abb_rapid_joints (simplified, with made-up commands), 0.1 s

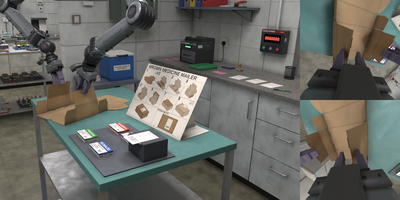R joints -35 46 -72 116 19 -37 58, -77 -73 150, 0 42 -91, -1 -91 -42, 36. L joints -46 48 -58 117 10 -33 56, -76 107 150, 0 -42 -91, -1 -91 42, 37. Torso joints 755. Base. Camera -1092 -1242 560, 77 56 -29, 59 -81 1
T_ROB_R: MoveAbsJ [-35.4,45.8,-72.4,115.7,18.6,-36.9,57.8], v10, fine, tool0;
T_ROB_R: g_MoveTo 36.1;
T_ROB_L: MoveAbsJ [-46.2,48.0,-57.6,117.2,10.3,-33.1,55.7], v10, fine, tool0;
T_ROB_L: g_MoveTo 36.5;
Set_torso [755.4];
Set_base [0.0,0.0,0.0];

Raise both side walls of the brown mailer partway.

T_ROB_R: MoveAbsJ [-34.9,41.6,-72.9,113.7,19.5,-38.6,55.8], v200, fine, tool0;
T_ROB_R: g_MoveTo 36.0;
T_ROB_L: MoveAbsJ [-45.2,43.7,-58.7,115.4,11.2,-34.9,53.2], v200, fine, tool0;
T_ROB_L: g_MoveTo 36.4;
